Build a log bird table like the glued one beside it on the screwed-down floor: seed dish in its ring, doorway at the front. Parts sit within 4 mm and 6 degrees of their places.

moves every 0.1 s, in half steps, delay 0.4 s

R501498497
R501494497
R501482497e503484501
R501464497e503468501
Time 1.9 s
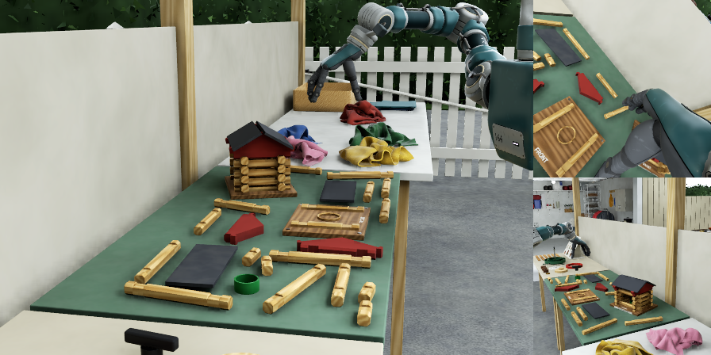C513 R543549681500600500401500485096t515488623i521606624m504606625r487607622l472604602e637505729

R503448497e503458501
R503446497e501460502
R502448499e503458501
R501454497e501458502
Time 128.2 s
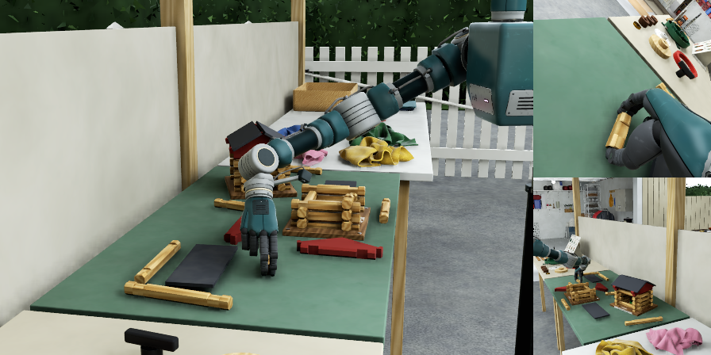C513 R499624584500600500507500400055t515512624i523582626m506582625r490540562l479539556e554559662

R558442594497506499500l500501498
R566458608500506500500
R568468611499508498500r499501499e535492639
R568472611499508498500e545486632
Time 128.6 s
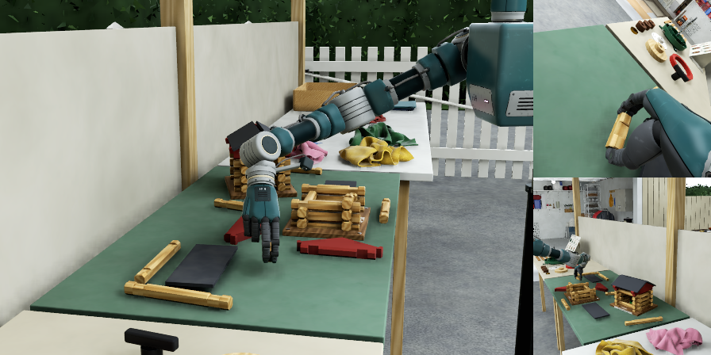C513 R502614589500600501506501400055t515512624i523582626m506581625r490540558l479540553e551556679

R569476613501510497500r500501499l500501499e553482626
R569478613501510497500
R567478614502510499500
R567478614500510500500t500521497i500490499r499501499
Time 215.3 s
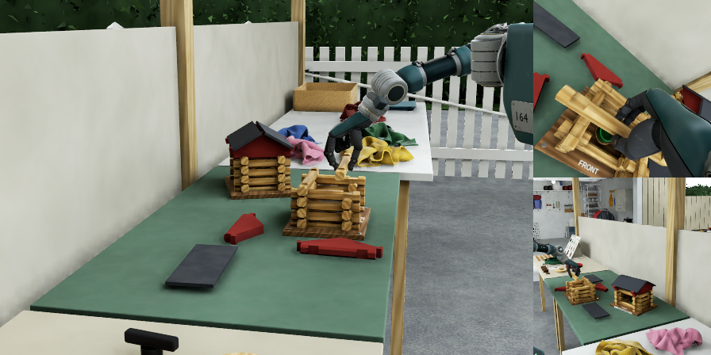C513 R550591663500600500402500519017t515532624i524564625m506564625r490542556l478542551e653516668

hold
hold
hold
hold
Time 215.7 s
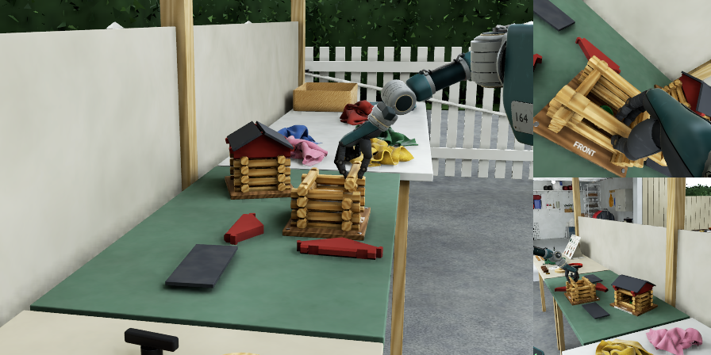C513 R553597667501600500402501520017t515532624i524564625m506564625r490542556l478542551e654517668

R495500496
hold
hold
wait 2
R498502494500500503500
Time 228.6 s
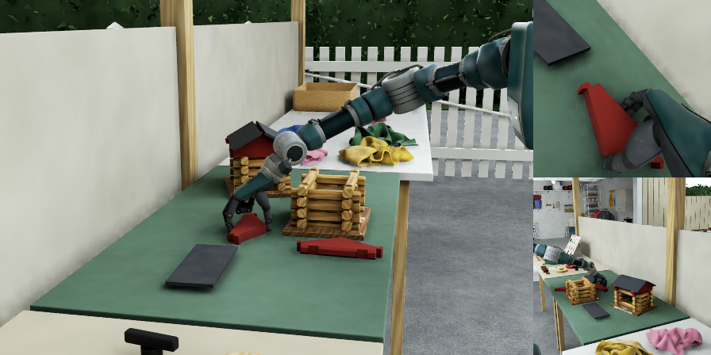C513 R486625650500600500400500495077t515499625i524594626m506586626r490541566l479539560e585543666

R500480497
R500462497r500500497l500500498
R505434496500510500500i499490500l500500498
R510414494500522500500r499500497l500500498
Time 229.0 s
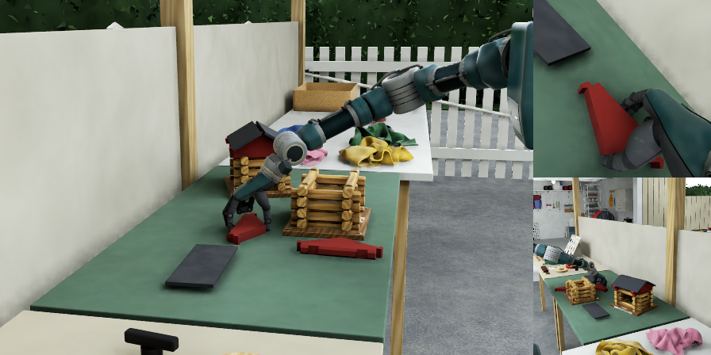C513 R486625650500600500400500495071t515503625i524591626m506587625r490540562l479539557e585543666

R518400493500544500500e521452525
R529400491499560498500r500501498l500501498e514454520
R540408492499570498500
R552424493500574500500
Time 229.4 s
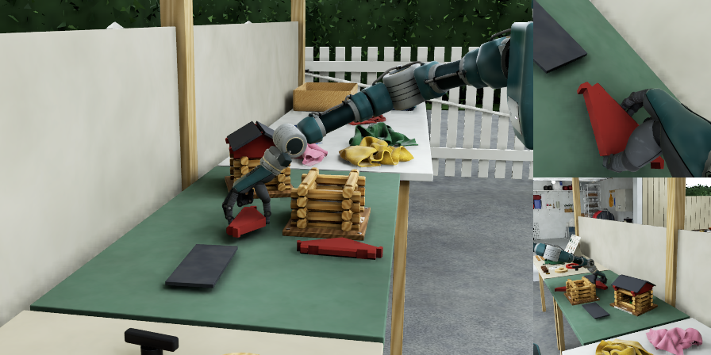C513 R486616650500600500400500499071t515502624i524590625m506586625r491540559l479540554e588538669

R565442493502574499500r499501499l500501499
R573456491500574497500
R580470490500574497500e503488503
R586482491500574497500r500502499
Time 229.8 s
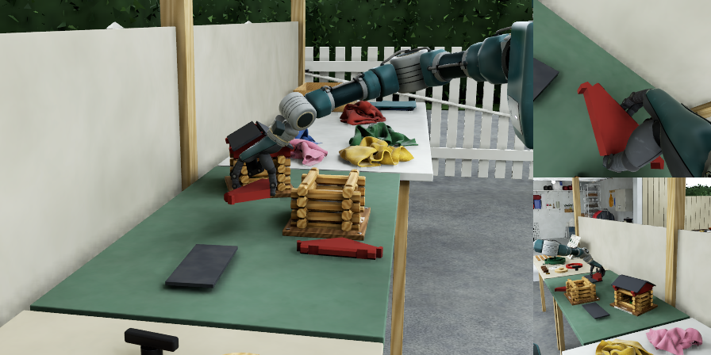C513 R492597649500600500408500540071t515502624i524590625m506586625r490541557l479541552e591530673

R593490490500574497500
R599496490499572496500
R600502492499566496500
R594508491500556497500e518510509
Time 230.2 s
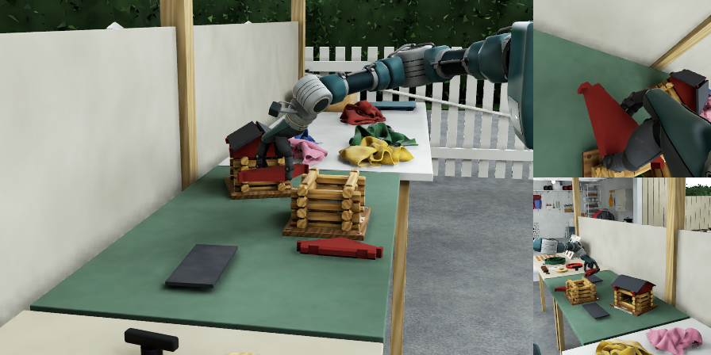C513 R507589648499600500440499580071t515502624i524590625m506586625r490542556l478542551e593528674

R573518491500534497500
R546524493500514497500
R522520495
hold
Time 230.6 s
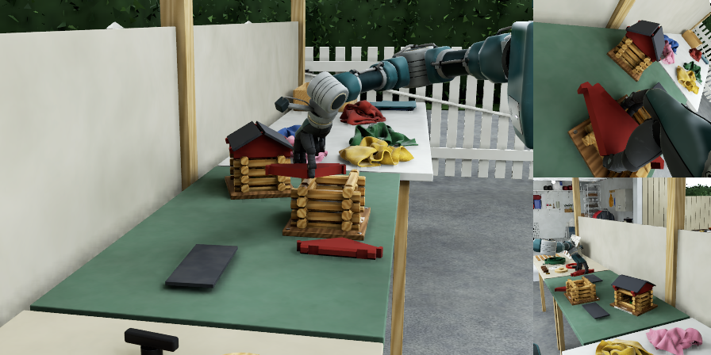C513 R526588647499600500484500599071t515502624i524590625m506586625r490543556l478542551e595531675

R502500496499500498500
hold
hold
R499502498500502500500
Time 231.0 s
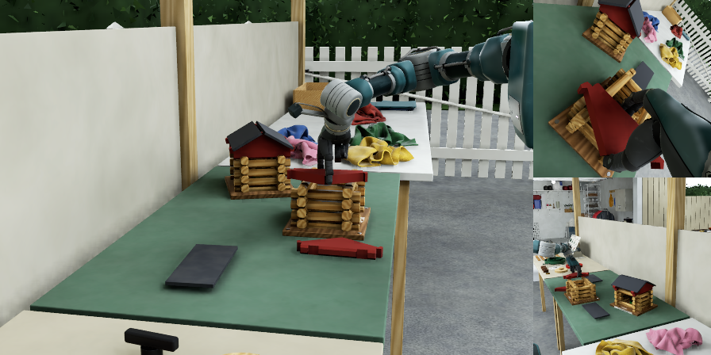C513 R534591647499600500495500600071t515502624i524590625m506586625r490543556l478542551e597532676

R495506497501502502500
R496508495
R498508494
R500510497
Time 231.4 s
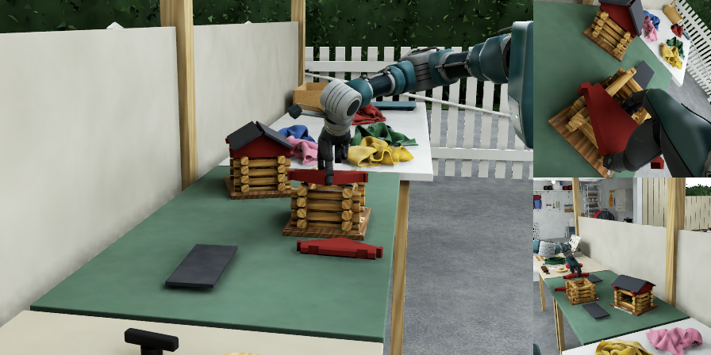C513 R534591646500600500495500600071t515502624i524590625m506586625r490543556l478542551e597532676

R502510499
hold
hold
R502504499t500516500i500493500m500492499
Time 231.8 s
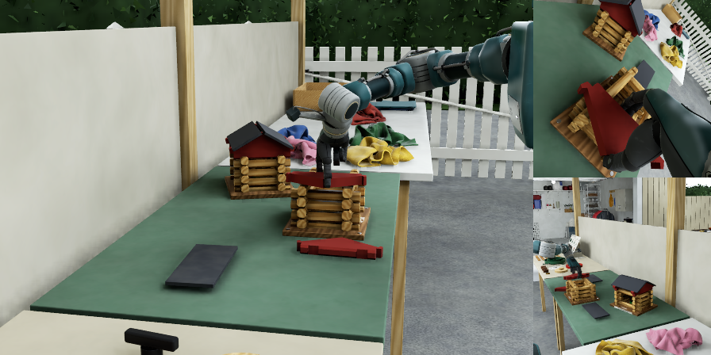C513 R533593646499600500496500600071t515502624i524590625m506586625r490543556l478542551e596533675

Rt500505500i500498500m500497500
Rt500499500i500501500m500501500
R503500497t500499500i500501500
R502498496t500499500i500502500m500502500
Rt500499500i500503500m500503500
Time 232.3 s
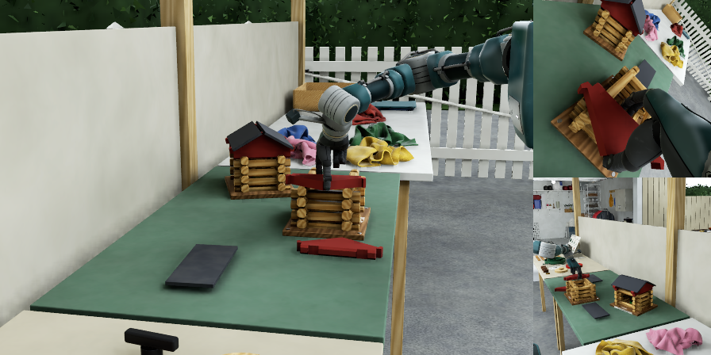C513 R533594646499600500496499600072t515501624i524590625m506586625r490543556l478542551e596534675

R500496497t500495500i500506500m500507500r500499501l500499501
R502494499t500496500m500509500r500499502
R502480499t500498500r500498506l500499504
R502460496r500499504
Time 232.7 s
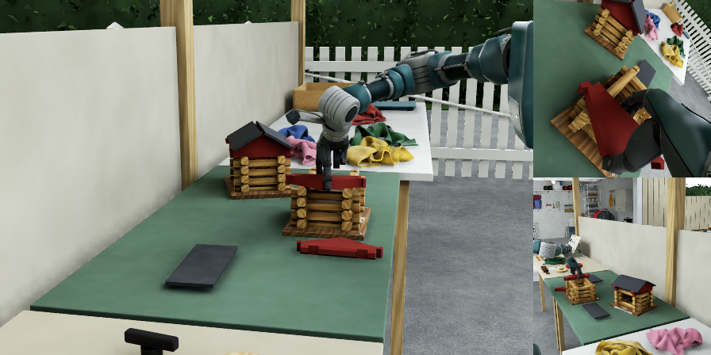C513 R533595646499600500496500600076t515499624i524593625m506588625r490543556l478542551e596534675

R503430487r500499506l501499506e495462504
R504410476500498497500r500499505e483434499
R503422461503484485500r500498503l501499504e467422489
R504452449504468468500r500500502
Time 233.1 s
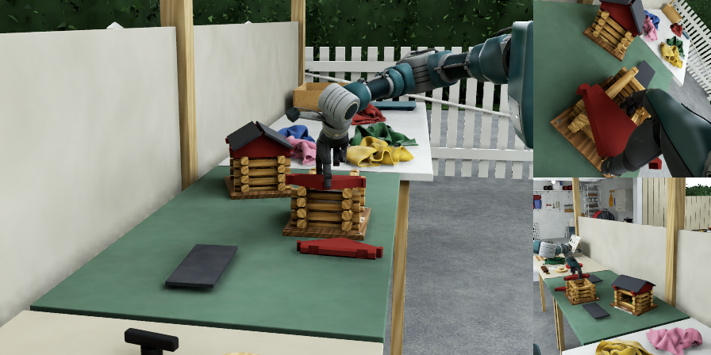C513 R533591646499600500496500600087t515495624i524598625m506597625r490541560l478540554e596533676

R502484449507456455500r500500501
R500502453506448448500
R501512457506444445500
R502514462508444447500
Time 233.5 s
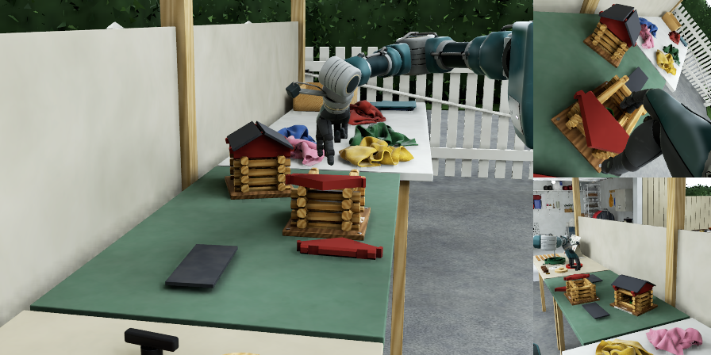C513 R534577640510600503485499599087t515496624i524598625m506597625r490540565l479539559e590520673

R502516465508446447500
R503520466508446447500
R503522466508444447500
R504522468508444447500
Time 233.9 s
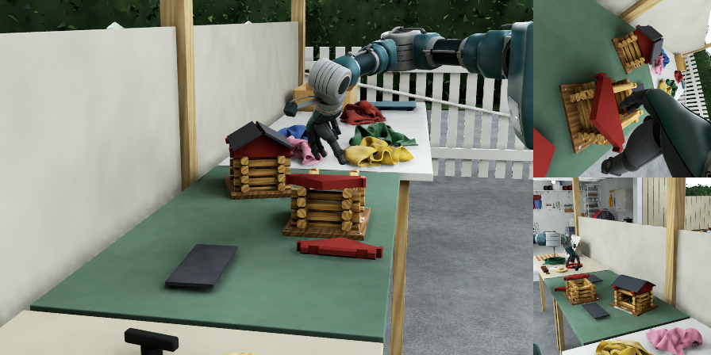C513 R535578632542589518450506587087t515496624i524598625m506597625r490540566l479539560e579519666

R504520468506444445500
R506522469506444445500
R507522471506444448500
R510524471506444448500
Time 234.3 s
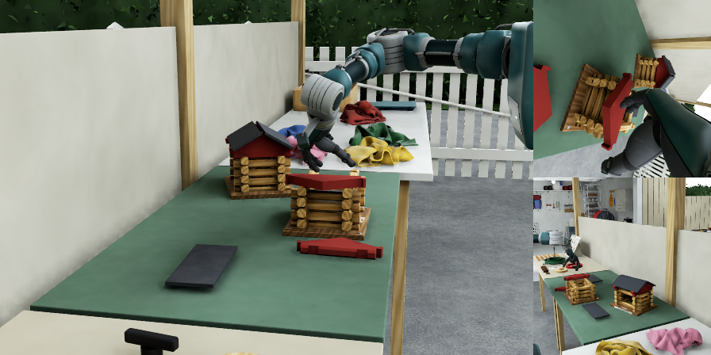C513 R536581627561567543427526564087t515496624i524598625m506597625r490540566l479539560e570519657

R510524471508444447500
R510526471508444447500
R509526474508446447500
R512526477506446445500
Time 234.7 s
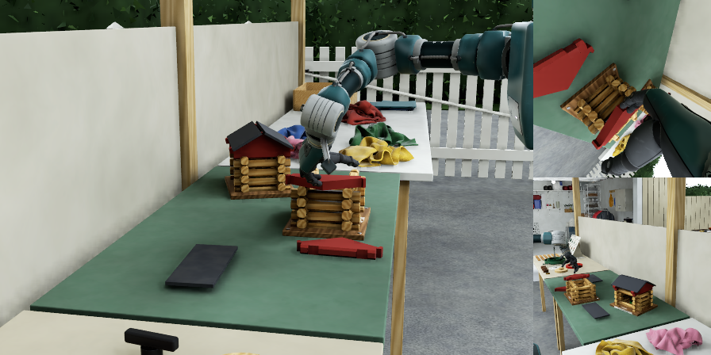C513 R537585622560540570423553536087t515496624i524598625m506597625r490540566l479539560e564521648

R510528484506444445500
R509530492505444446500
R506528508508444447500
R504522520508444447500
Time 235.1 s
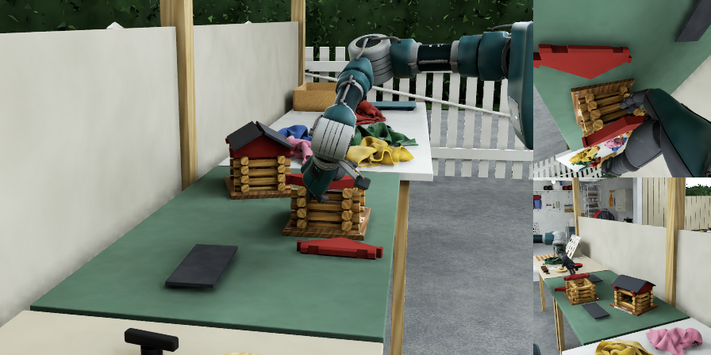C513 R538589618539515591440579513087t515496624i524598625m506597625r490540566l479539560e559524639

R501514533508446447500
R501508538506448448500
R498502541503462463500
R495500538502478480500
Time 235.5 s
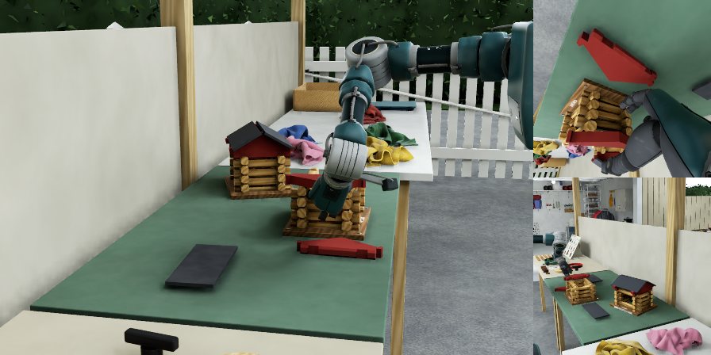C513 R538594620504501600472596500087t515496624i524598625m506597625r490540566l479539560e558525637

R496500524501492492500
hold
hold
hold
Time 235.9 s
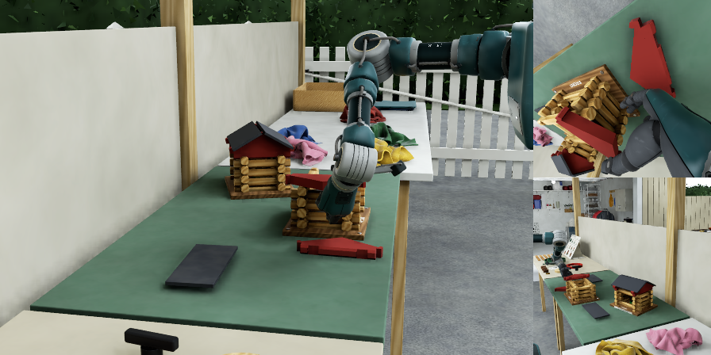C513 R536595628477500597498600499087t515496624i524598625m506597625r490540566l479539560e560521642

R498494510501500502500t500507500i500493500m500494500
R494492521t500513500i500488500m500488500
R493492529503500500500t500513500i500487500m500487500
R493496529503500500500t500513500i500487500m500488500e494456487
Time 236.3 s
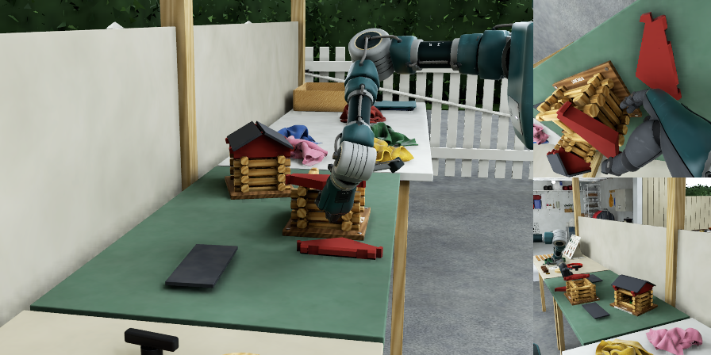C513 R535596629477501597500600499087t515496624i524598625m506597625r490540566l479539560e560521643

R493496529t500512500i500488500m500488500e498464494
R492494525t500511500i500489500m500488500e507482512
R500500518t500508500i500495500m500495500
Rt500502500i500497500m500496500
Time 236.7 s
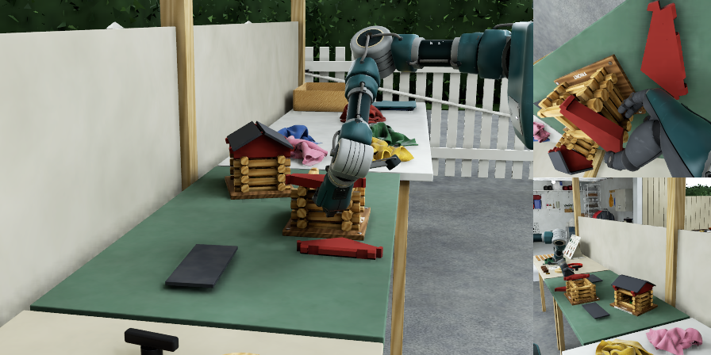C513 R534595635476499597500600501057t515510624i524582625m506583625r490540566l479539560e561517644

Rt500499500i500501500m500500501
Rt500503500i500497500m500497500
Rt500501500i500499500m500499500
Rt501505499i500497500m500497499
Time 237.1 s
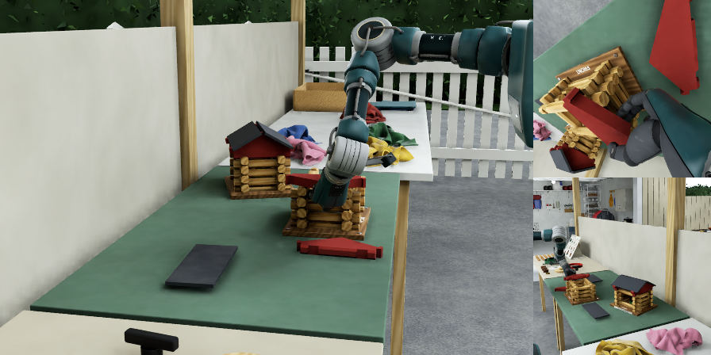C513 R533594639477499597500600501037t515521624i524573625m506573625r490540566l479539560e562515645

Rt500502500m500498500
Rt500504500i500495500m500495500
hold
Rt500504500i500495500m500495500
Rt500503500i500495500m500495500
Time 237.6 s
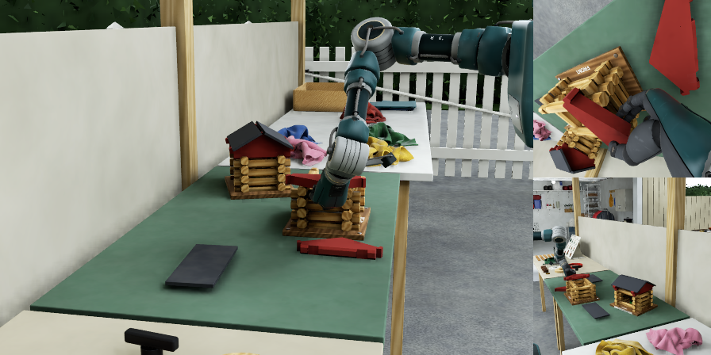C513 R533594638477499597500600501031t515524624i524570625m506570625r490540566l479539560e562515645

Rt500503500i500495500m500495500
Rt500504500i500497500m500495500
Rt500505499i499497499m500498499
Rt501515496i499493498m500494497r500500498l500500498
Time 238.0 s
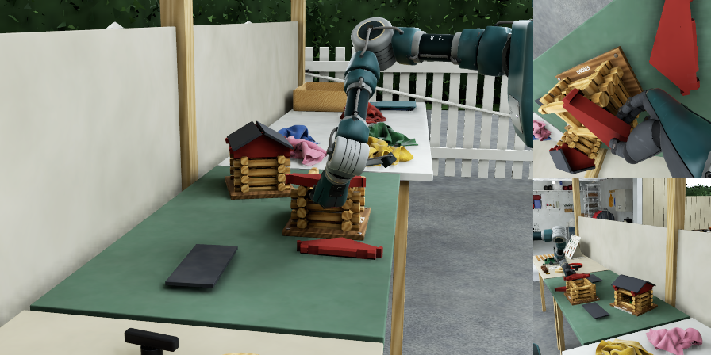C513 R533594638477499597500600501022t515527624i524565625m506565625r490540566l479539560e562515645

Rt502524492i498489496m499490495r500500497l501500497
Rt502524491i498488496m499489495r500500497
Rt502524491i498486495m499487494r500500497l501501497
R500488497r500500497
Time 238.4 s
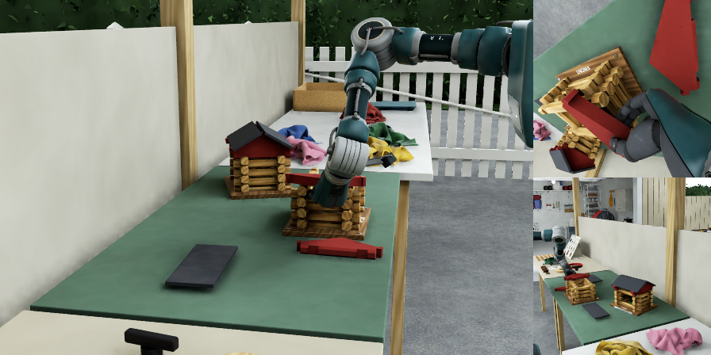C513 R533594638477499597500600501019t515529624i524563626m506562626r490540566l479539560e562515645

R500470497r500500497l500500498
R504454517491500502500r500500497l500500498
R511446548474500506500e578464596
R518448574454502510500r500501498l500501498e630466639
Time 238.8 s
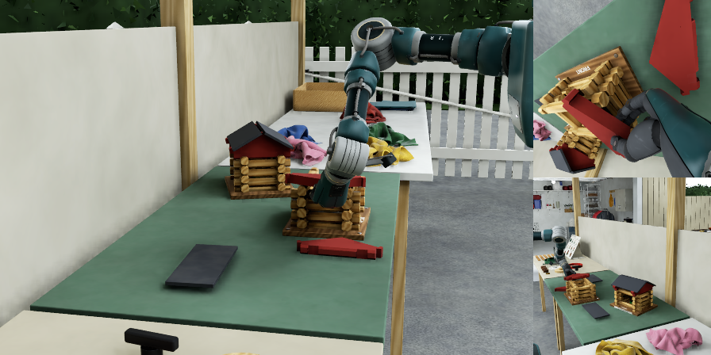C513 R533594638477499597500600501016t515531624i523562625m506562625r490540562l479540556e562514645

R521456581436502514500e672474646
R519464575426500518500e695488627
R517470567422500519500r499501499l500501499e701524600
R514472567423500517500e693544571
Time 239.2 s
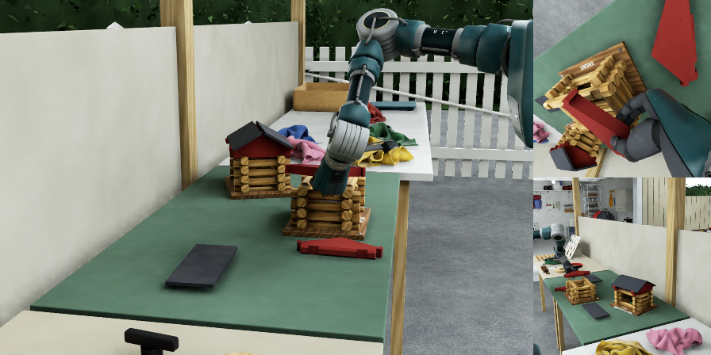C513 R534586644476510597498599489016t515531624i524562625m506562625r490540559l479540553e577508662

R515476574425502516500
R516478578423502517500r500501499
R517480580423502517500
R519486585425500516500
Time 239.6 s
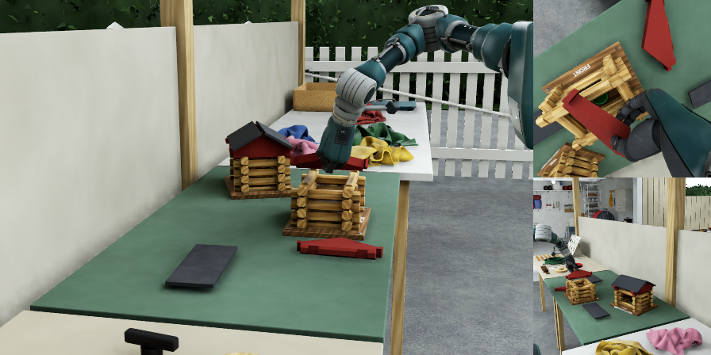C513 R538581659473555579488580441016t515531624i524562625m506562625r490541557l478541552e616510683

R522490589428500516500
R517498580443500513500
R513510557468500509500
R508514528
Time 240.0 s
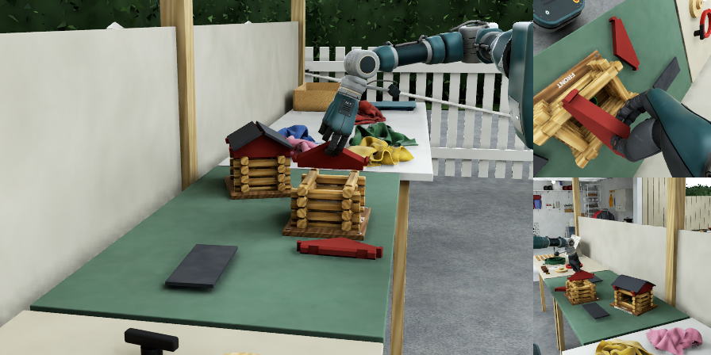C513 R540578673466585540481535408016t515531624i524562625m506562625r490542556l478541551e640518686

R506510508
hold
hold
hold
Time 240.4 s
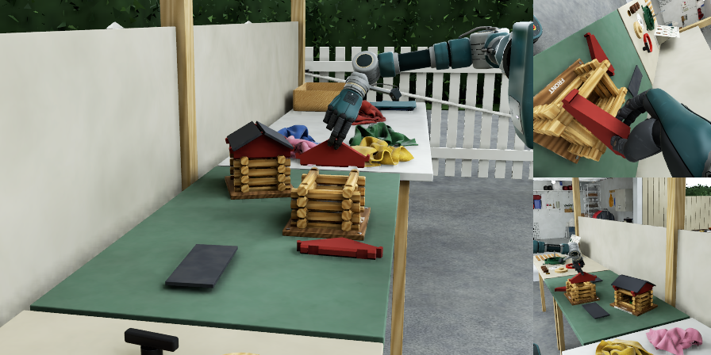C513 R543580687459591509480500402016t515531624i524562625m506562625r490542556l478541551e641519686

R502500496503498500500
R502502493506496500500
R504506492507496499500
R504508492506496498500
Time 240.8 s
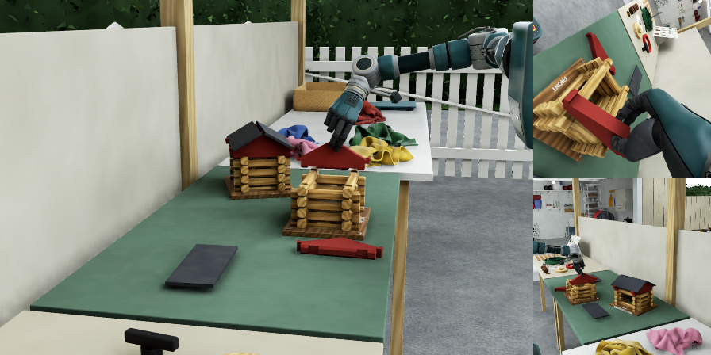C513 R543580688459591509480501402016t515531624i524562625m506562625r490542556l478541551e641519686

R503508495504498499500
R502508496
R503510497
R503510497
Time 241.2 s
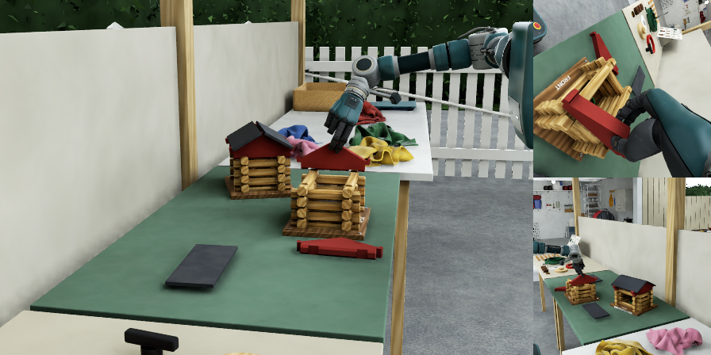C513 R543582687459591511483505402016t515531624i524562625m506562625r490542556l478541551e641519686

R503506497
hold
hold
Rt501512497i499493498m500494498
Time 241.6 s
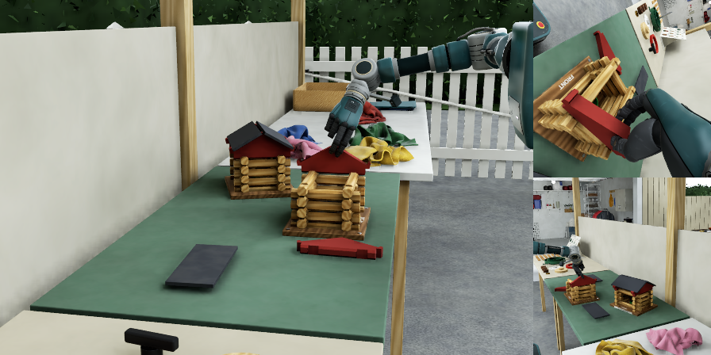C513 R544584687459590512483505402016t515531624i524562625m506562625r490542556l478541551e641520686

R503498497t501500500i500500501m500499500
Rt500499500i500501500m500501500
Rt500499500i500502500m500502500
Rt500499499i500502499m500502499
Rt500498500i500503500m500503500
R502498496t500492500i500508500m500508500r500499504l500499502
R503494495t500487500i500513500m500513500l501497503
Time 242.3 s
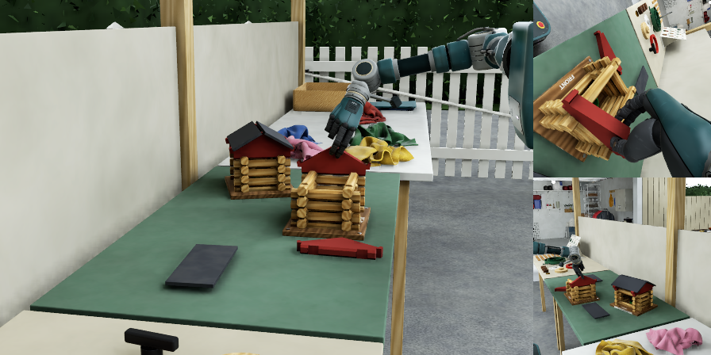C513 R544584687459590512483505402020t515528624i524564626m506563626r490542556l478541551e641520686

R508484494t500484500i500516500m500517500r500497504l501498505
R514468491t500483500i500517500m501517500r500499505
R520448470499498498500t500482500i500517500m501517500l500500503
R525436445498498494500t500486500i500513500m500514500r500501503
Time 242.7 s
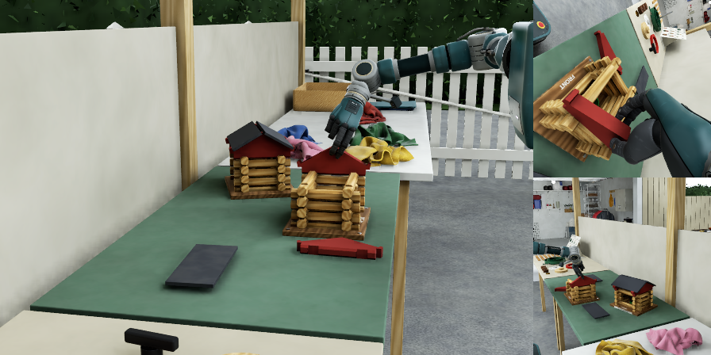C513 R544584687459591512483505402032t515523624i524570626m506570625r490541558l478541553e641520686

R516448411498496491500m500508500r500500502l500500502
R503470385497496487500r500500502
R490496373496494485500
R483510371494494484500l500500501
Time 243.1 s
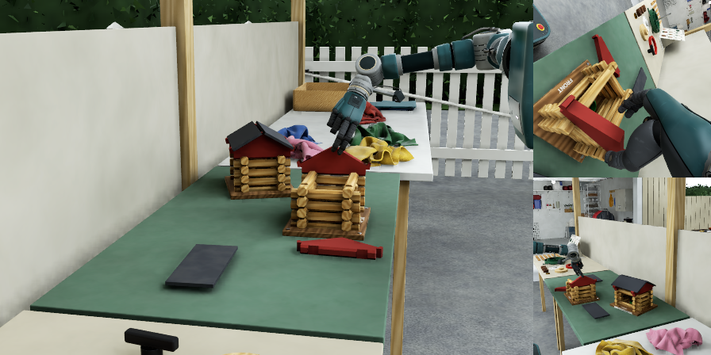C513 R547577683460591511484505401076t515501624i524592626m506592626r490540564l479539557e647520685

R481520372495492481500
R480524373495492481500
R480532376495492481500e410472495
R479540379495494481500e401472491
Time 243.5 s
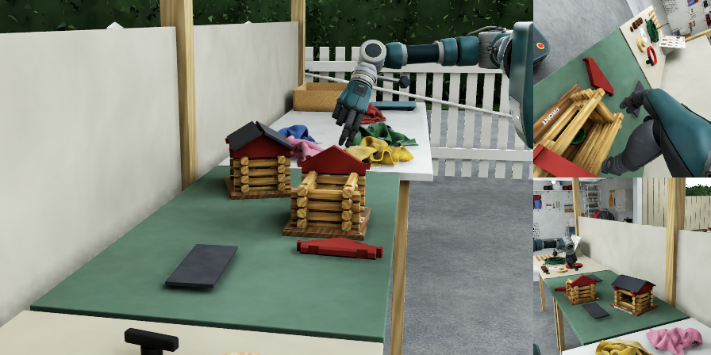C513 R548573661468594509487505401086t515496624i524597626m506597625r490540566l478539559e642519686

R480552389496494483500e395484484
R484572396496494483500e395504478
R487592417496494483500e403518474
R490604435496494485500e409534469
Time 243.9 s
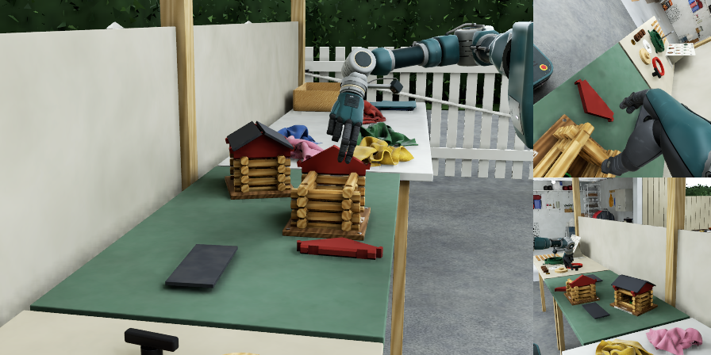C513 R544579636481598505493504400086t515496624i524597626m506597625r490540566l478539560e624514685

R495610457497494487500
R497604474498496491500
R501584486499498496500
R503558495
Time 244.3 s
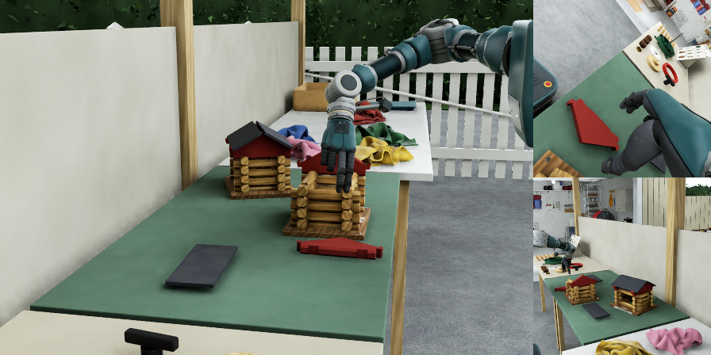C513 R541595617494600502498502400086t515496624i524597626m506597625r490540566l478539560e603517680

R503526497e489510493
R502508499e495502497
hold
hold
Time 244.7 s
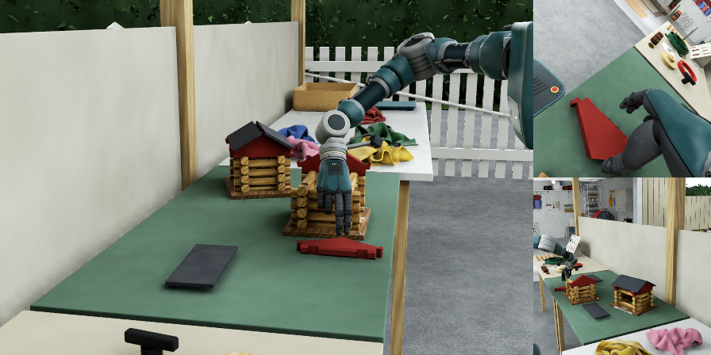C513 R540614612501600500500500400086t515496624i524597626m506597625r490540566l478539560e595526676

hold
hold
R503516503500498500500
R502532509500496500500
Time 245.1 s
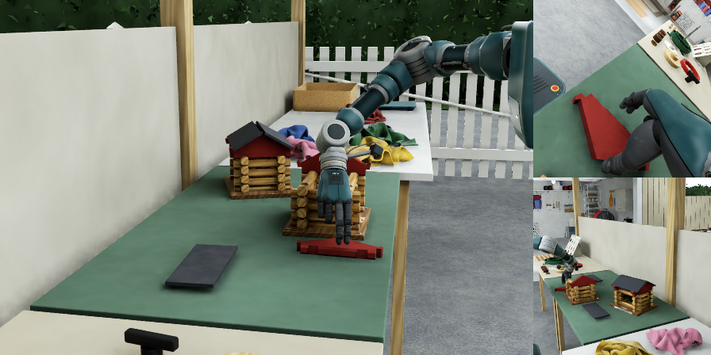C513 R540616612500600500500500400086t515496624i524597626m506597625r490540566l478539560e594526676

R504544507500496500500
R501540502
R503526497
hold
hold
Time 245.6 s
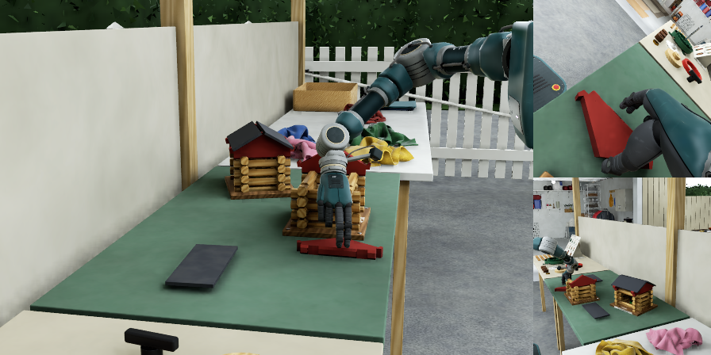C513 R540621613500600500502500400086t515496624i524597626m506597625r490540566l478539560e594529675

hold
Rt500506500i500496500m500495500
hold
Rt500505500m500495500
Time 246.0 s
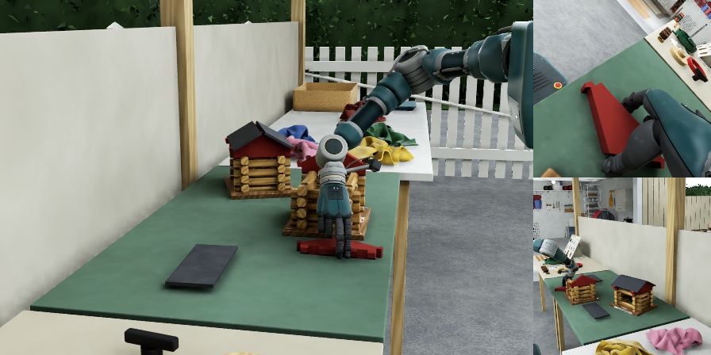C513 R540625613500600500502500400086t515496624i524597626m506597625r490540566l478539560e593531674

Rt500501500i500501500m500495500
R500498497m500495500
Rm500495500
Rt500506501i500498500m500498500
Rt501515500i500494500m500496499r500500498l501501498
